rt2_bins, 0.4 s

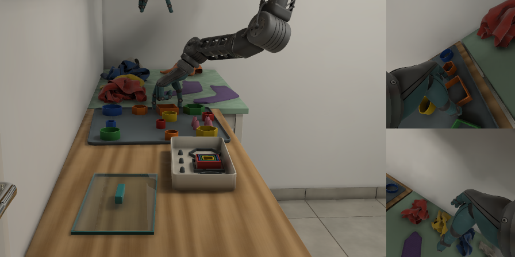R 432 -299 349, 1 1 -100, 100 0 1, 96, tips 15 -12 123, 21 106 124, 4 106 125, -13 107 122. L 406 55 35, 0 0 -100, -99 -17 0, 52, tips 15 -1 125, 15 -93 126, 6 -44 74, -10 -40 66. Base. Camera 508 1805 447, -11 -96 -27, -99 11 2

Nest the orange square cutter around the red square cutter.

0 128 128 128 128 128 128 0 128 128 128 128 128 128 128 128 128 128 128 128 128 128 126 128 128 128 116 128 126 128 128 130 128 128 128 128 128 128 128 128 128 128
